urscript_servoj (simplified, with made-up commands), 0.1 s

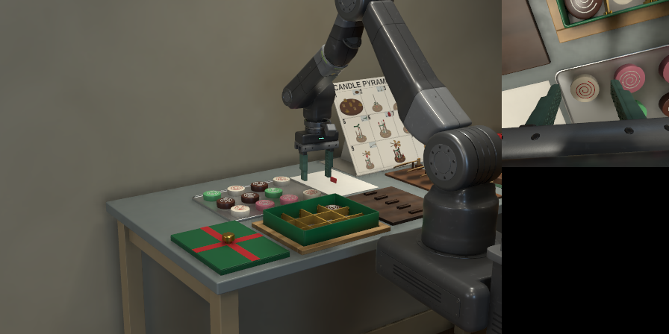R joints -6 54 74 0 52 8, 634 0 82, -1 0 -100, 3 100 0, 62. Torso joints 536. Base. Camera -1036 982 685, 87 -41 -29, -43 -90 -1
servoj([-0.1121, 0.9425, 1.2973, 0.0025, 0.9056, 0.1386])
rq_move(110)
set_torso([0.536])
set_base([0.000, 0.000, 0.0000])

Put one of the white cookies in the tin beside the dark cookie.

servoj([-0.1001, 0.9938, 1.2175, 0.0040, 0.9264, 0.0080])
set_base([0.000, 0.000, -0.0001])
